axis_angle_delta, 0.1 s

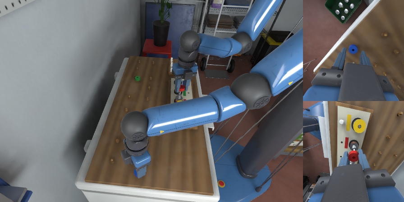R 453 43 144, 0 0 -100, 94 35 0, 31. L 601 401 69, 0 1 -100, 56 -83 0, 45. Base. Camera 541 684 654, 5 -72 -69, -100 -10 2

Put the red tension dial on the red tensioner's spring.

right position: 0.2 0.1 -0.2; gripper: 2.4
left position: 0.0 0.0 0.0
